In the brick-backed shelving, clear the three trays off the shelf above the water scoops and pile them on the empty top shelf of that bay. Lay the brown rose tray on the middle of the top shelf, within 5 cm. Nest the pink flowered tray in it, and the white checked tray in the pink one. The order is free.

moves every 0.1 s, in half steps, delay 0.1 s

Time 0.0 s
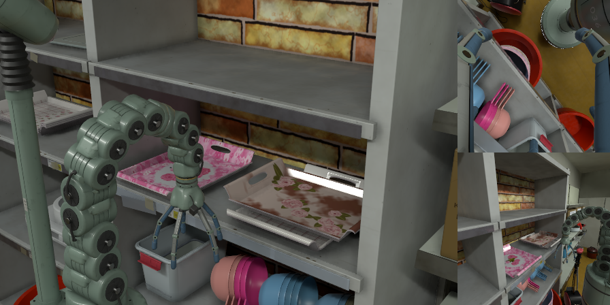C522 R471712614500600500423500564182t500400692i595469692m559581692r441581692l405469692e450602578

hold
R500496504500502498500t500506500i494502500m497495500r503495500l506502500
R499490512500504494500t500512500i489504500m493491500r507491500l511504500
R500478528499506488500t500511500i489503500m493491500r507491500l511503500
R500464542501510482500t500508500i490503500m494491500r506491500l510503500
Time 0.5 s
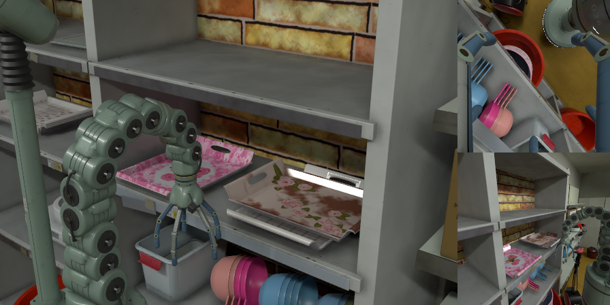C522 R472711615502600500424501565174t500407692i588471692m555575692r445575692l412471692e448602579

R501452556503516478500t500505500i490503500m494491500r506491500l510503500
R502446566503520474500t500505500i490503500m494491500r506491500l510503500
R502448570503524474500t500506500i490503500m494491500r506491500l510503500
R502452568505526474500t500508500i490503500m494491500r506491500l510503500
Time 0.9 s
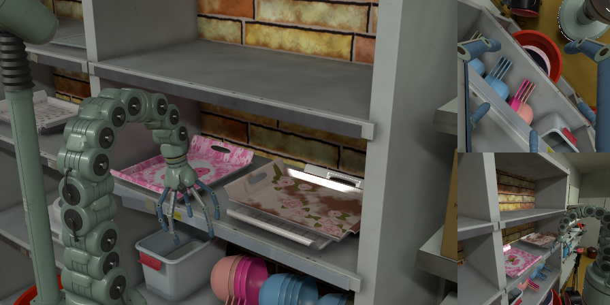C522 R473701627520598499434514574145t500418692i573476692m545562692r455562692l427476692e435599587

R501456560507528478500t500508500i490503500m494491500r506491500l510503500
R501460556507528480500t500509500i491503500m498497500r502497500l509503500
R505468552509530481500t500509500i496501500m498497500r502497500l504501500
R507474546511532483500t500509500i497501500m498497500r502497500l503501500
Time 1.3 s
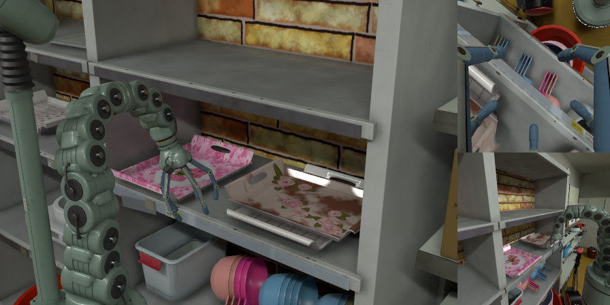C522 R474691640535594497453520586124t500429692i561480692m539554692r461554692l439480692e423600599

R506480540511532483500t500501500i494502500m496494500r504494500l506502500
R504482538513532485500t500511499i478507498m487481498r513481498l522507498
R504486534515532485500t500502500i501500500m500500499r500500499l499500500
R506490530515532487500t500501500m504505500r496505500
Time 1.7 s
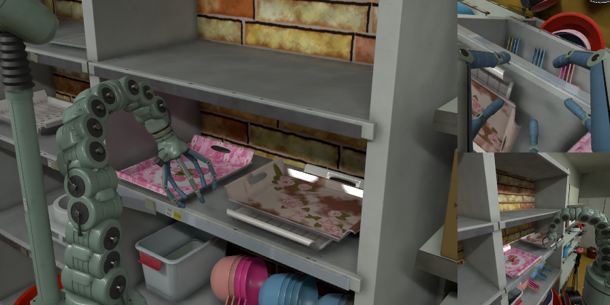C522 R476687648545589495477516596095t500440691i547485691m530541691r470541691l453485691e417603607

R508492530515530487500t500497500
R508496528517530487500
R507496526519530485500
R507494526519530485500
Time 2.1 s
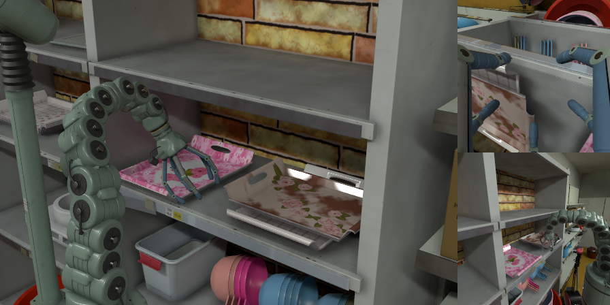C522 R478685654552585494501506600112t500437691i559481692m536550691r464550691l441481692e414608613

R510498528519528483500
R511500525519526483500
R511500525519526481500
R514500529521524481500
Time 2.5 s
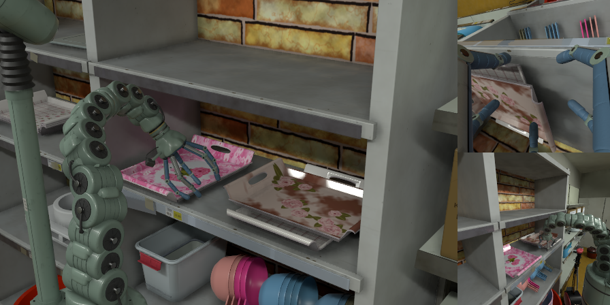C522 R480684660561579494521491597112t500437691i559481692m536550691r464550691l441481692e411613617

R516502531521522481500
R518500531523522479500
R520500535525520479500
R522498537525520479500
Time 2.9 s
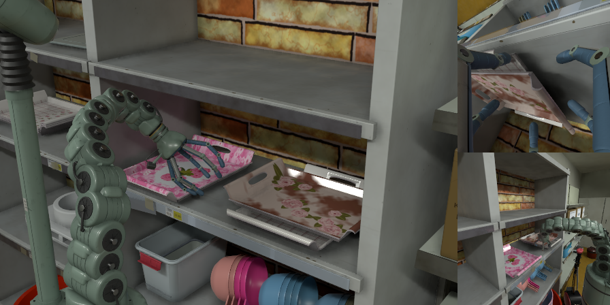C522 R484684666571570494535472590112t500437691i559481692m536550691r464550691l441481692e410620622

R524496539527518482500
R524496543529518484500
R526494539529518488500e525516525
R528490538530518490500e525506525
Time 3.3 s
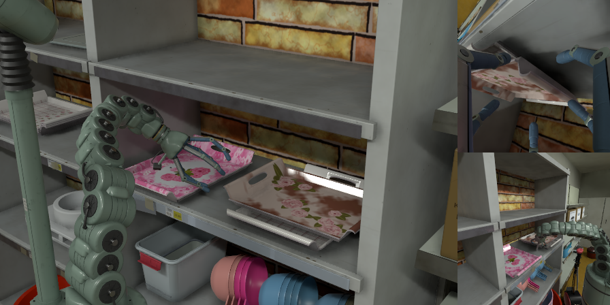C522 R490682675579562496542451577112t500437691i559481692m536550691r464550691l441481692e413627627

R528490532530520494500
R526488529532520496500
R521488525532518498500
R519488521532518500500
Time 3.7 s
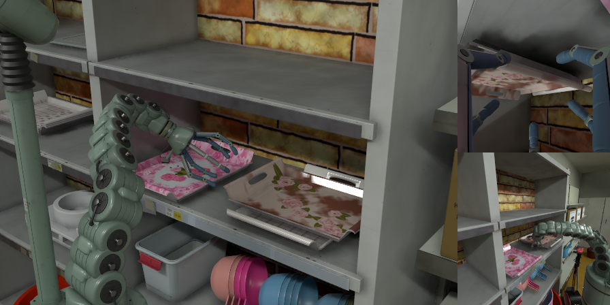C522 R495680681580560498550435557112t500437691i559481692m536550691r464550691l441481692e420629632

R517486517532518500500
R515488513532518498500
R511492509530518496500
R507494510526516497500
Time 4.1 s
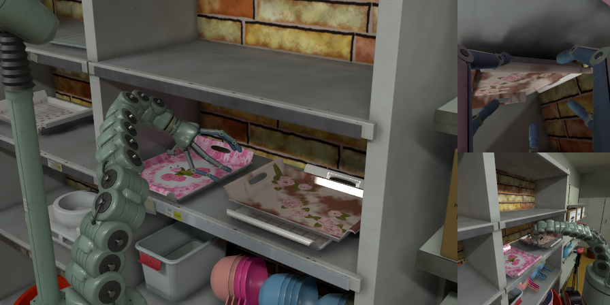C522 R499677685581559501556424534112t500437691i559481692m536550691r464550691l441481692e425629634

R506496506520512495500
R504496504514508495500
hold
R500500502502502500500
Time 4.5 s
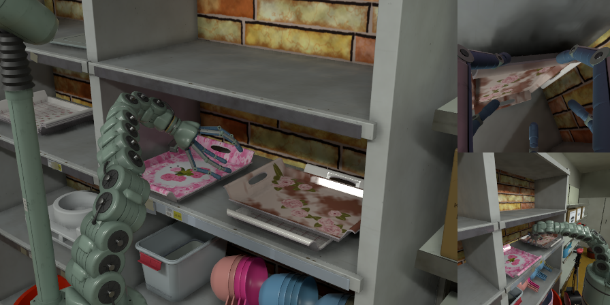C522 R500676686582557502555419519112t500437691i559481692m536550691r464550691l441481692e425630634

hold
hold
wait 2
R502500500t500501500m500499500r500499500
R506504500t500506500i496501500m497496500r503496500l504501500
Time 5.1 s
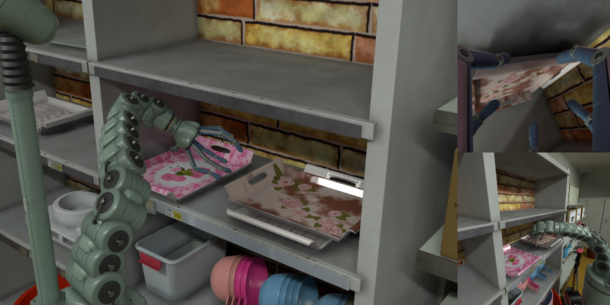C522 R500676686582557501556419518112t500437691i559481692m536550691r464550691l441481692e426631634

R512510501
R520518503i496501500m497496500r503496500l504501500
R530524504502500502500t500504500i495501500m497496500r503496500l505501500
R538532506t500504500m497496500r503496500
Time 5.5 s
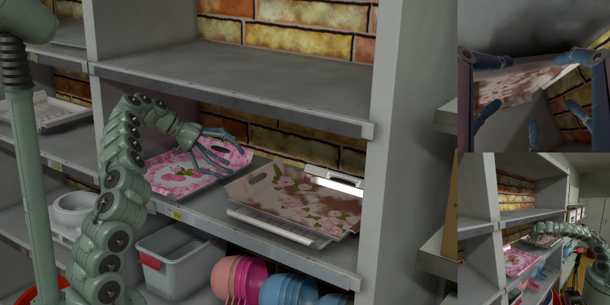C522 R502678686582557501556419519102t500443691i556482692m534546691r466546691l444482692e427632635

R544538508t500505500i495501500m497496500r503496500l505501500
R544540508502500502500t500505500i495502500m497496500r503496500l505502500
R544536506502500504500t500505500m497496500r503496500
R538532506504498504500t500505500i495502500m497496500r503496500l505502500
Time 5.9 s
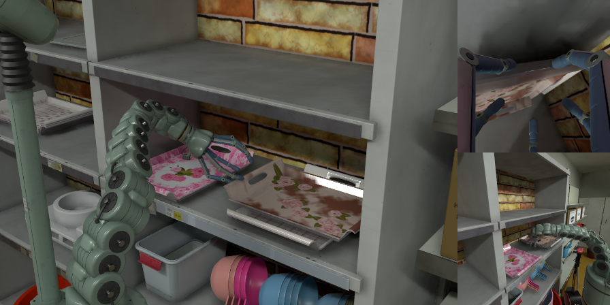C522 R511685688582558501557419517090t500449691i550484692m530541691r470541691l450484692e433635637

R530526506504498504500t500505500i495502500m497496500r503496500l505502500
R522520503506500506500t500505500i495502500m497496500r503496500l505502500
R520516501506500506500t500504500i495502500m497496500r503496500l505502500
R518514501506498506500t500505500i495502500m497496500r503496500l505502500
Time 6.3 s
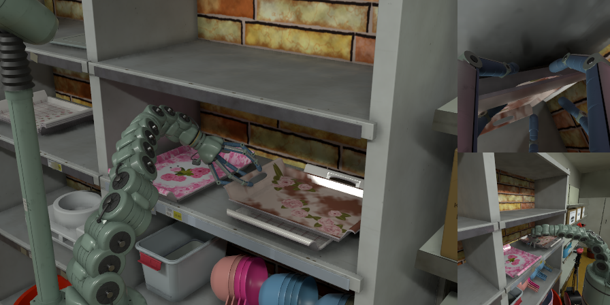C522 R517692689580560503559421515077t500456691i544486692m526536691r474536691l456486692e439637637

R514512501504498506500t500505500i495502500m497496500r503496500l505502500
R512510499504500506500t500505500i495502500m497496500r503496500l505502500
R510510499t500505500i495502500m497496500r503496500l505502500
R506510500502500502500t500505500i495502500m497496500r503496500l506502500
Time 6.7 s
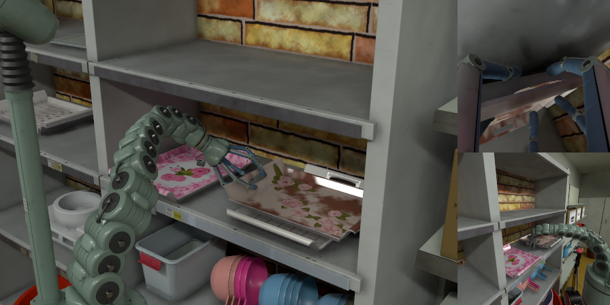C522 R521694689577563506563423513065t500462691i538488692m523531692r477531692l462488692e442636637

R504510500t500505500i494502500m497496500r503496500l506502500
R504508500502500502500t500505500i494502500m497496500r503496500l506502500
R504506502t500505500i494502500m497496500r503496500l506502500
R506506502502500502500t500505500i494502500m497496500r503496500l506502500
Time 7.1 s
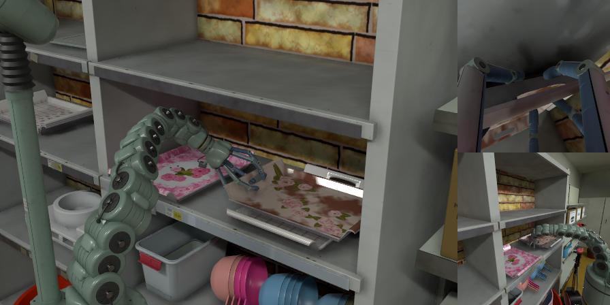C522 R522696689576564506563424511052t500469691i531490692m519526691r481526691l469490692e443636636

R506508500t500505500i494502500m497496500r503496500l506502500
R504506498502500502500t500505500i494502500m497496500r503496500l506502500
R504506500t500505500i494502500m497496500r503496500l506502500
R504506502t500505500i494502500m497496500r503496500l506502500
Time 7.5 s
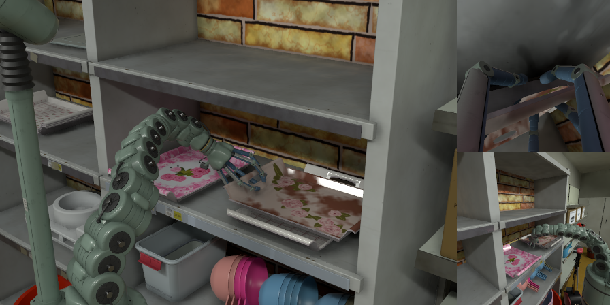C522 R523698689576565507564424510039t500475691i523492692m515521691r485521691l477493692e444637636

R506508502500498502500t500505500i494502500m497496500r503496500l506502500
R504506500t500505500i494502500m497496500r503496500l506502500
R504504500502500502500t500505500i494502500m497496500r503496500l506502500
R502504502t500505500i494502500m497496500r503496500l506502500
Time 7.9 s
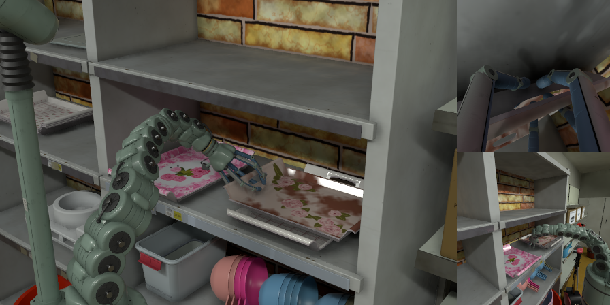C522 R524699689575566508565425511026t500482691i516495692m512516691r488516691l485495692e445637636

Rt500505500i494502500m497496500r503496500l506502500
R500502500t500505500i494502500m497496500r503496500l506502500
Rt500505500i498501499m497495500r503496500l507502499
Rt500501500i499500499m496495499r503496500l508502499
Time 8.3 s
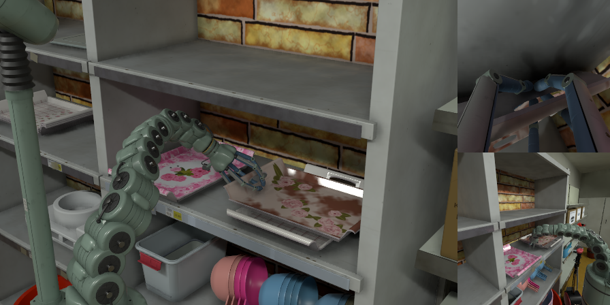C522 R524700689575566508566425510015t500488692i510497693m509513692r492511692l490497693e445637636

Rt500499500m496494499r503496500
Rm495494499r503496500
Rr504495499
Rm495493499
Rr504495499
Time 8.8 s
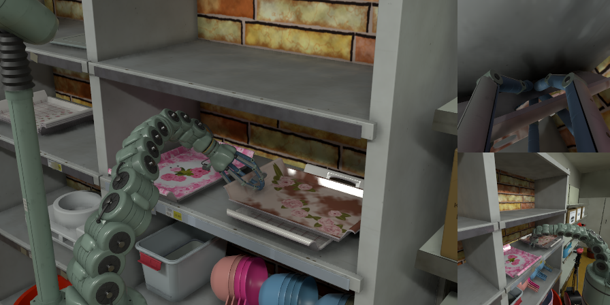C522 R524700689575566508565425510008t500488692i511497692m506508693r495507692l493498694e445637636

Rt500512495i484505493m489485492r510486492l519506491
Rt500523489i469510484m481474482r519474483l534511481
Rt500530485i460513476m474465473r525466474l544514472
hold
Rt500527486
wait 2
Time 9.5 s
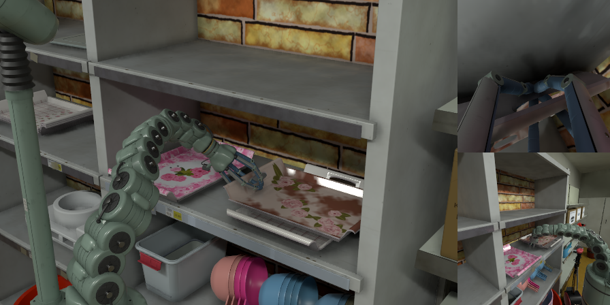C522 R524700689574566508566425510001t500492690i508498691m504506692r498503691l494498693e445637636

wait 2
R500498500498500498500
R500496500496500496500
R498488502496500494500
R498482502494500492500
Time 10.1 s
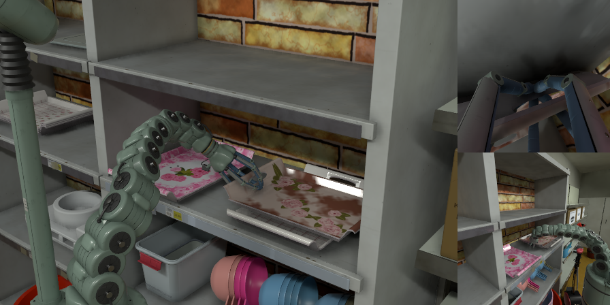C522 R524700689575565507565424511001t500492690i508498691m504506692r498503691l494498693e445638637

R496478502491500490500
R498478502489498489500
R498476502489498487500
R498472500489500485500
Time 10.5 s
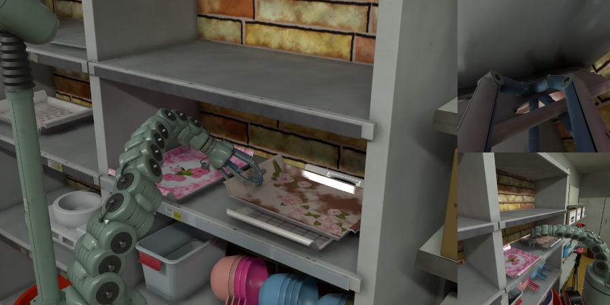C522 R524696690578563504561422514002t500491691i509497691m504506692r498503691l495498693e445639638

R496476498489500485500
R496478498489500485500
hold
R498492496
